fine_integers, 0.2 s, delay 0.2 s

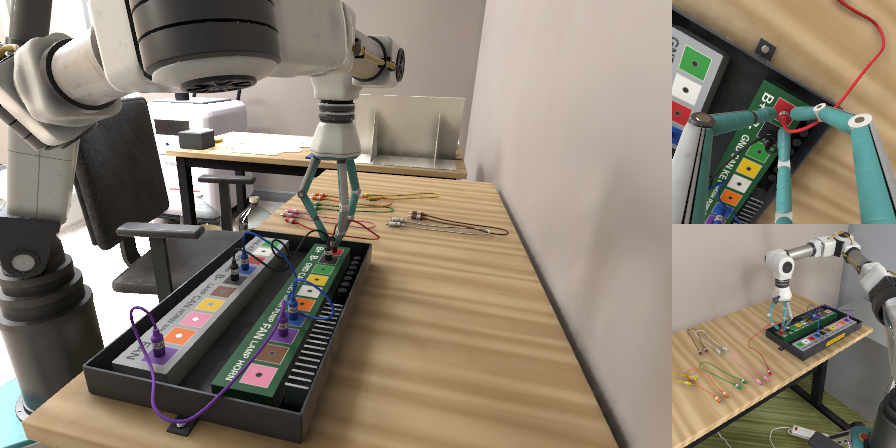R 500 -293 67, 0 -1 -100, 75 -66 0, 18, tips 0 -16 200, 13 8 199, -13 8 199. Base. Camera 187 -887 346, 44 82 -36, 89 -46 2
49976,-29327,6689,28577,12957,-68,1800,0,-1575,19958,1309,761,19910,-1317,779,19933,0,0,0

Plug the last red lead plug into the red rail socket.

50009,-28513,10029,28913,12814,-86,2222,0,-1781,20008,1432,866,19953,-1545,933,19991,39,8,0
